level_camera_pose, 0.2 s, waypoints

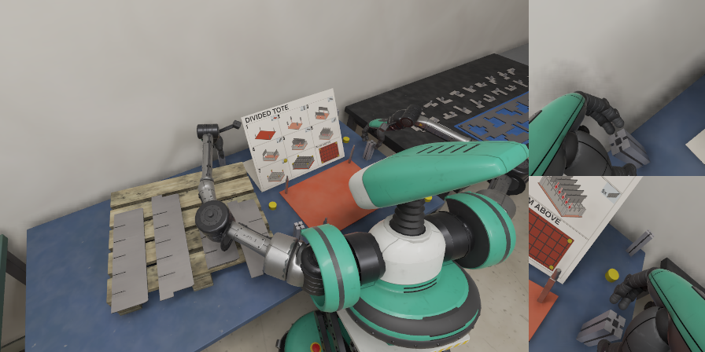R 445 769 933, -2 100 2, -48 -3 88, 47, tips 15 16 124, 24 78 125, 7 78 125, -10 40 66, -22 39 60. L -186 768 885, 13 99 7, 32 3 -95, 46, tips 15 -16 124, 24 -78 125, 6 -77 125, -10 -40 66, -21 -39 60. Base. Camera 858, 0 72 69, 100 1 0
R611692483498600502452497588047t500500500i500500500m500500500r500500500l500500500 L454692471513599507532503405046t500500500i500500500m500500500r500500500l500500500 B500500500

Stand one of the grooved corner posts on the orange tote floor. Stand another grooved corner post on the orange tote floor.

R611697483498600502452497588039t500506500i500498500m500498500r500500499l500500499 L454698471513599508532503405039t500494500i500502500m501503500r500500499l500500499
